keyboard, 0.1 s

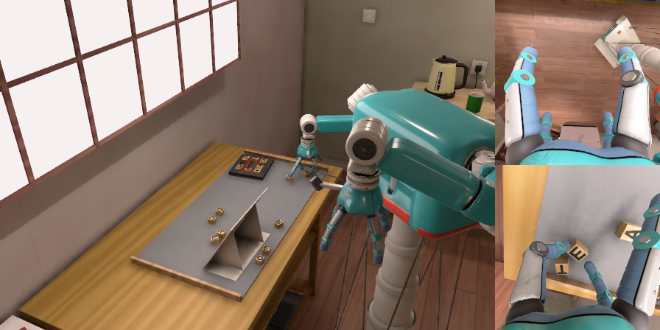R 235 1000 1713, 0 100 0, -68 0 74, 33, tips 0 -23 123, 99 0 106, 0 23 123, -98 0 106. L 206 582 729, 0 100 0, -39 0 92, 126, tips 0 73 123, 73 0 123, 0 -73 123, -73 0 123. Base. Camera 1043, -1 49 87, 100 2 0

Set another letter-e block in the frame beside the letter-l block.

R> f3 x1
